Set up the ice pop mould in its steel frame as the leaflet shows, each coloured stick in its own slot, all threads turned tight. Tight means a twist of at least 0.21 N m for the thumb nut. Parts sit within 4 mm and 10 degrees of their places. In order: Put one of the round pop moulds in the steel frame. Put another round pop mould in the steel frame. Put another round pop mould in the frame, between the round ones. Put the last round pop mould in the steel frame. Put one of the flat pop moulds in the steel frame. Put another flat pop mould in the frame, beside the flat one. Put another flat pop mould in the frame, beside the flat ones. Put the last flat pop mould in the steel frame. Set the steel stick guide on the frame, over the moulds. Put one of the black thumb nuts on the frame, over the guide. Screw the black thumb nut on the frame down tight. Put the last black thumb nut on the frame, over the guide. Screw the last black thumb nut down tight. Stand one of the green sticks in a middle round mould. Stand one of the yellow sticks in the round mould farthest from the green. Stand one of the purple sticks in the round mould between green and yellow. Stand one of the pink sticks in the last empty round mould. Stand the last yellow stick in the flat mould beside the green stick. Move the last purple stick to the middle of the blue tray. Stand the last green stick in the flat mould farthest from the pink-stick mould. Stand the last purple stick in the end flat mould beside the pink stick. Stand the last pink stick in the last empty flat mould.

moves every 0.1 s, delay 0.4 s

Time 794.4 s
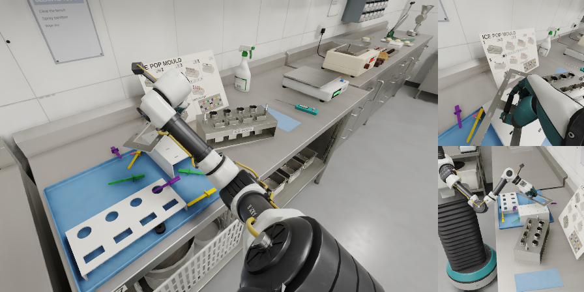C539 R458591408453586520535498594026t516518624i515572625m507545563r490543556l478542551e522601334 E443538

R549497527500521500500t500514497
R550498527500521500500
R550501528499521499500
R550503528499521499500
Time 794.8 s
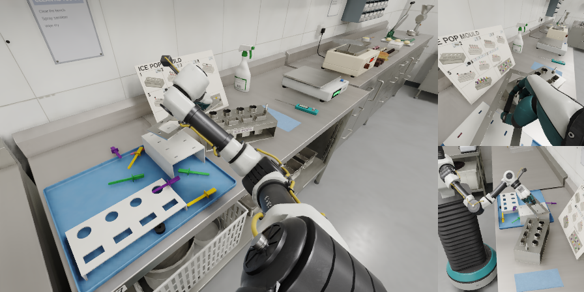C539 R479591421460586532561499579026t516518624i515572625m507545563r490543556l478542551e533593338 E443538

R547507527500520500500
R545510526500519500500
R537509520500516500500
R525506513500511499500
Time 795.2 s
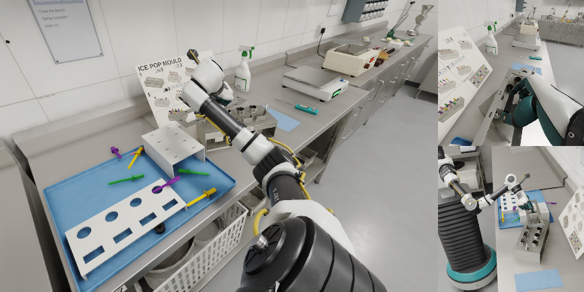C539 R500592434471586541582500557026t514518624i515572625m507545563r490543556l478542551e534588340 E443538

R513501505501506499500
hold
hold
hold
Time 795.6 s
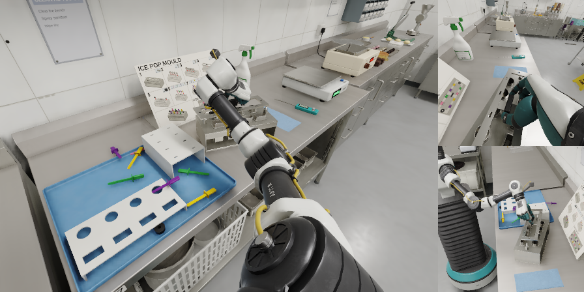C539 R518597444482587546594501535026t514518624i515572625m507545563r490543556l478542551e528586342 E443538

Rt502514498
hold
R500497498
hold
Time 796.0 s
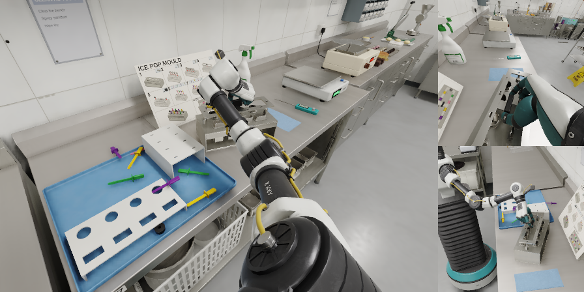C539 R520597445484587547595500532026t514518624i515572625m507545563r490543556l478542551e528586342 E443538

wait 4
R500497497
hold
hold
hold
R501498497499501500500
R500500496498502500500
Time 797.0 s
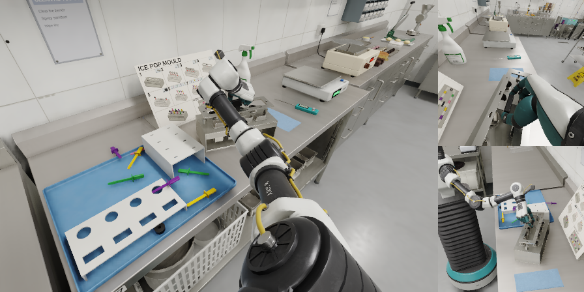C539 R520597445484587547595500532026t515518624i515572625m507545563r490543556l478542551e528586342 E443538

R500502497t503514498
R501503497
hold
hold
hold
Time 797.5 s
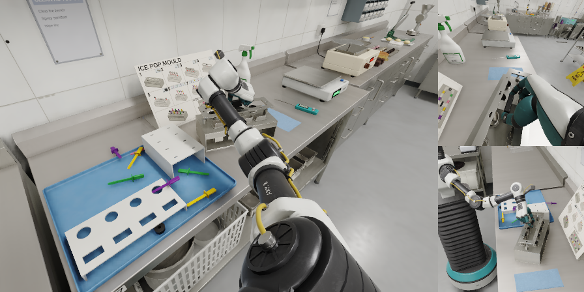C539 R520598445485587546595500531026t515518624i515572625m507545563r490543556l478542551e526586342 E443538

hold
hold
hold
hold
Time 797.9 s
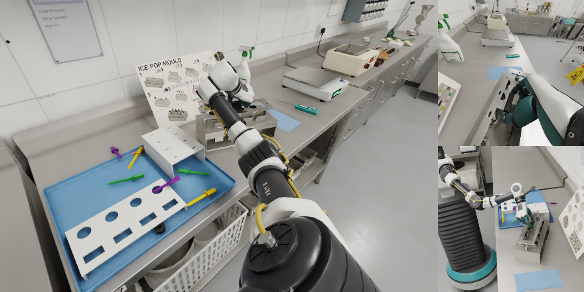C539 R520599445485587546595500531026t516518624i516571625m507545563r490543556l478542551e527587342 E443538

R500497499
R500495499500499500500
R501494499
R501493498
hold
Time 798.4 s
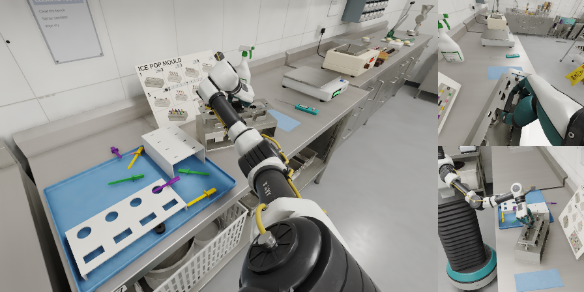C539 R520599445485587546595500531026t516518624i516571625m507545563r490543556l478542551e526587342 E443538

hold
R501499498
R501502498
hold
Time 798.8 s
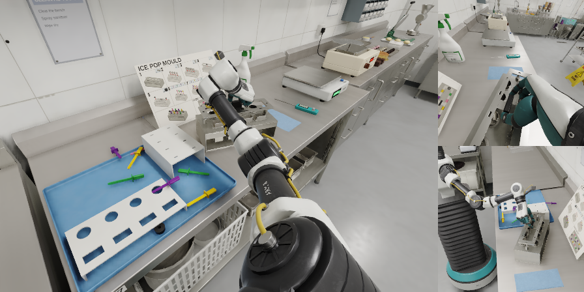C539 R520598445485588546595500532026t516518624i515571625m507545563r490543556l478542551e526586342 E443538

R500499497
Rt500515497
hold
hold
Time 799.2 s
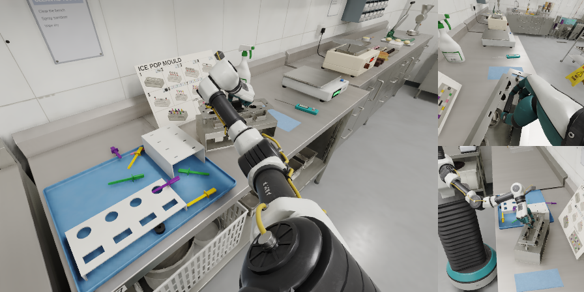C539 R520599445485587546595500531026t516518624i516571625m507545563r490543556l478542551e527587342 E443538

hold
hold
R500497498500499501500
R500495498
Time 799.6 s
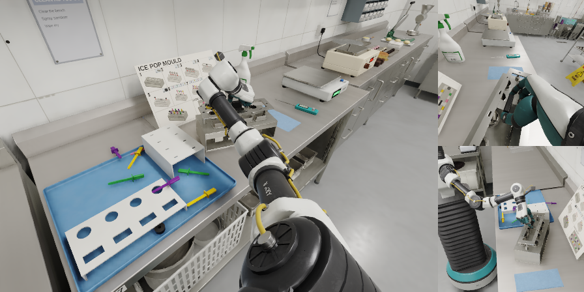C539 R520599445485587546595500531026t516518624i516572625m507545563r490543556l478542551e527587342 E443538

R500494498500499500500
R500493498500499500500
hold
hold
R501499497
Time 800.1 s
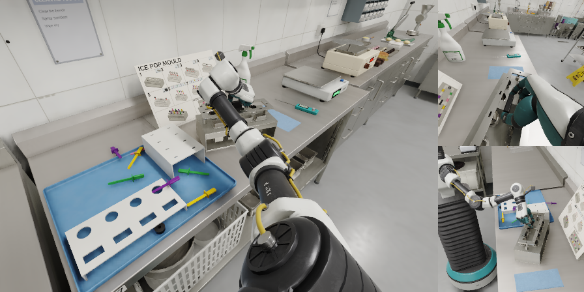C539 R520599445484587546595501532026t515518624i515572625m507545563r490543556l478542551e527586342 E443538

R501502497
R501502498
hold
R500499498
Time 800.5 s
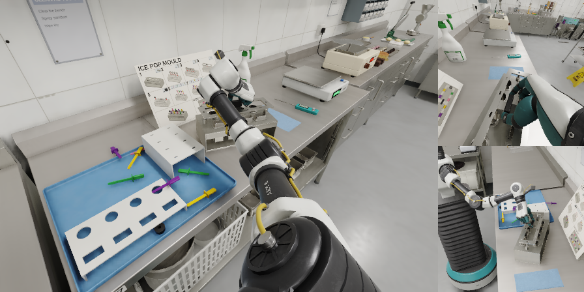C539 R520598445483588545594501533026t515518624i515572625m507545563r490543556l478542551e528586342 E443538

hold
hold
hold
hold
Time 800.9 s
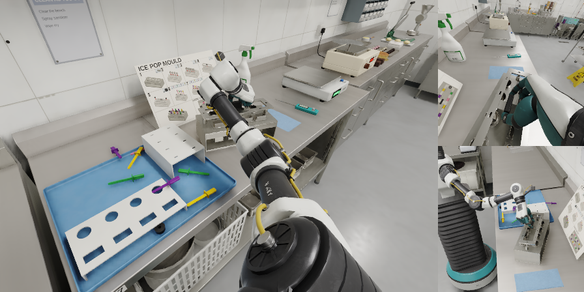C539 R520599445483587546594501533026t515518624i516572625m507545563r490543556l478542551e528586342 E443538

R501497499
R501494499500501500500
R501492499500502500500
R501491499501502500500
hold
Rt503514498
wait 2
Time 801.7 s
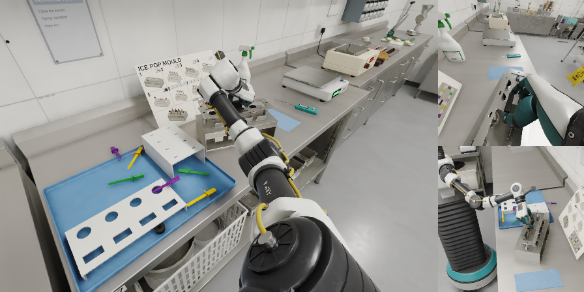C539 R520598445484588545595501532026t514518624i515572625m507545563r490543556l478542551e526586342 E443538

hold
hold
hold
R500499497500499499500
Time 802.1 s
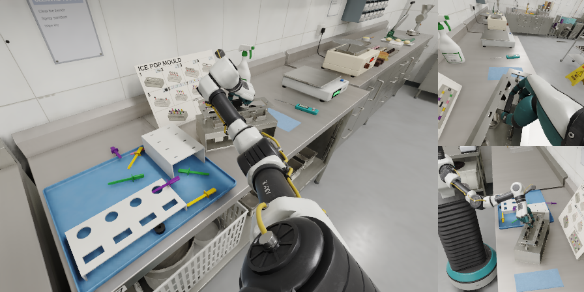C539 R520597445484587546595501531026t516518624i515572625m507545563r490543556l478542551e526586342 E443538

R500501497499498498500
R500503497
R500502497
hold
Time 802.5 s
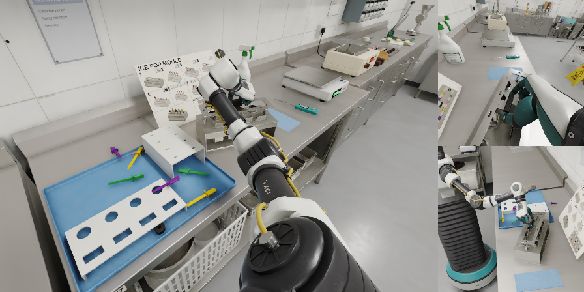C539 R520597445484587546595501531026t516518624i515572625m507545563r490543556l478542551e526586342 E443538

R500500498
Rt500514498
hold
hold
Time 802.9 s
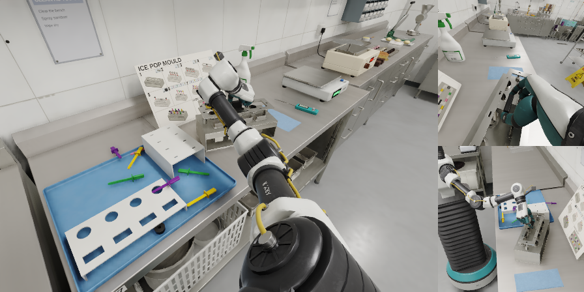C539 R520599445485588545595499533026t516518624i516572625m507545563r490543556l478542551e527586342 E443538

hold
hold
R500498498
R500496498
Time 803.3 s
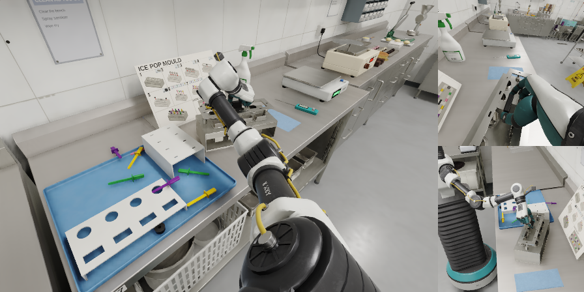C539 R520599445485588545595499533026t516518624i516572625m507545563r490543556l478542551e526586342 E443538

R499494497
R499493497
hold
hold
R501499498
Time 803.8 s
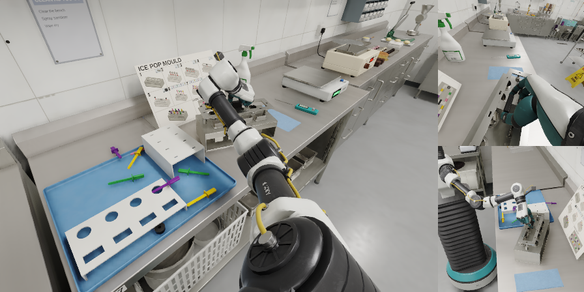C539 R520599445485588545595499533026t515518624i515572625m507545563r490543556l478542551e526586342 E443538

R501503498
hold
hold
hold
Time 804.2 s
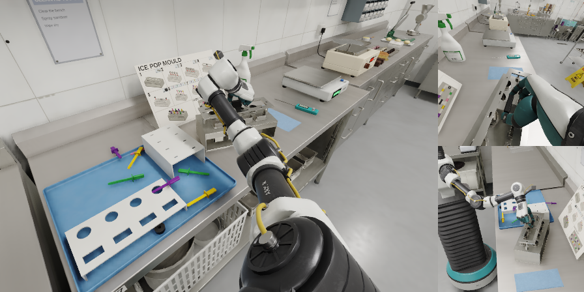C539 R520598445485588545595499533026t515518624i515572625m507545563r490543556l478542551e526586342 E443538

hold
hold
hold
hold
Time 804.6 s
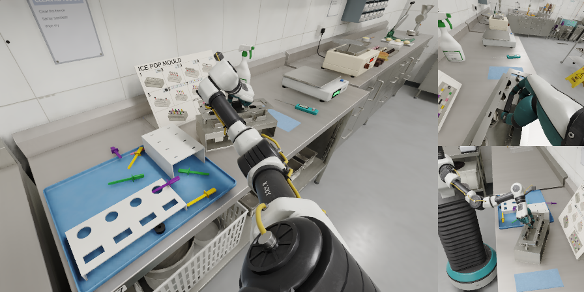C539 R520599445485588545595499533026t515518624i516572625m507545563r490543556l478542551e526586342 E443538

R500498498
R500496498500501500500
R500495498
R500493498
hold
R501495497
R501500497
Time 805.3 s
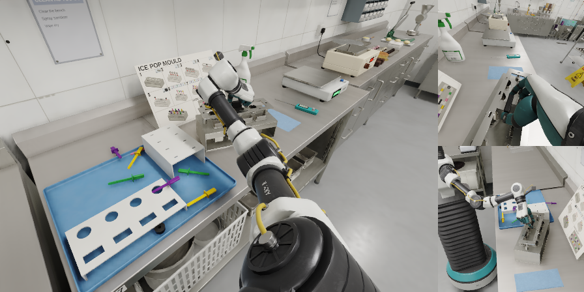C539 R520599445485588545595500532026t515518624i515572625m507545563r490543556l478542551e525586342 E443538

R501503497
hold
R500500498500501500500
hold
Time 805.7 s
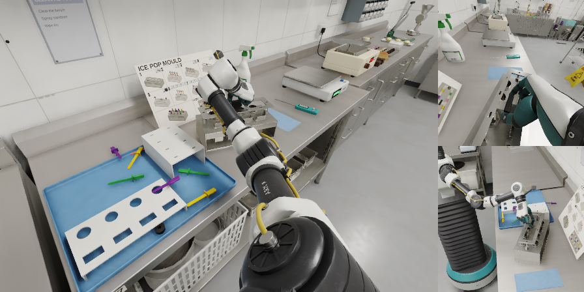C539 R520598445485588545595499532026t515518624i515572625m507545563r490543556l478542551e526586342 E443538

hold
hold
hold
hold
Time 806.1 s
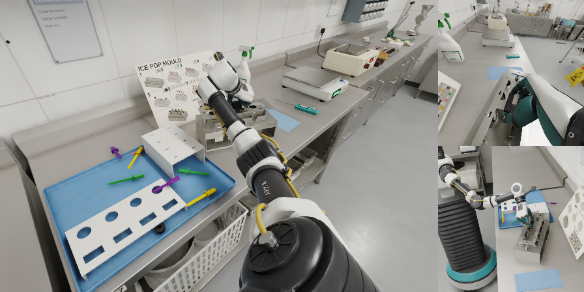C539 R520599445486588545595499531026t515518624i516572625m507545563r490543556l478542551e525586343 E443538

R501497499
R502495499
R502493499
R502492498
hold
R500495497
R500496498
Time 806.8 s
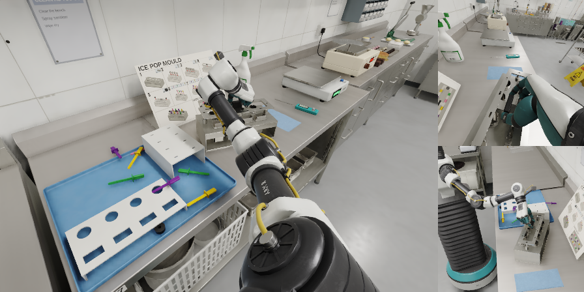C539 R520599445486588545595500531026t515518624i515572625m507545563r490543556l478542551e525586342 E443538

hold
hold
hold
hold
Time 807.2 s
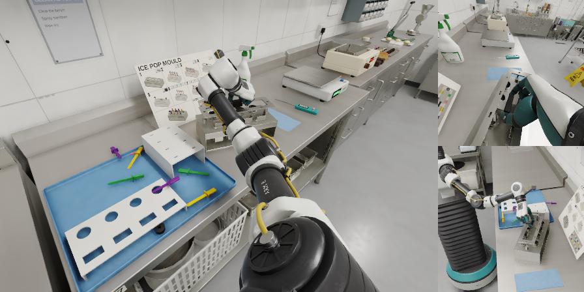C539 R520597445486588545595499531026t515518624i515572625m507545563r490543556l478542551e525586343 E443538

R500499496500500501500
R499501496
R500502497501500501500
R500502497
R501500497
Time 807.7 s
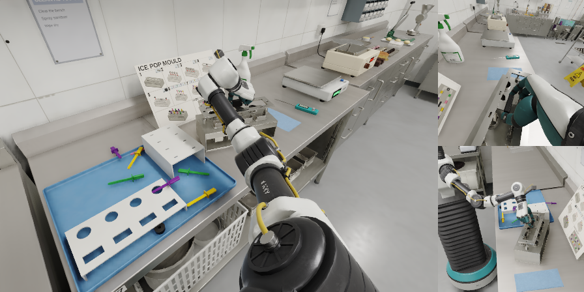C539 R520598445485588545595500531026t515518624i515572625m507545563r490543556l478542551e525586343 E443538

R501500498
hold
hold
hold
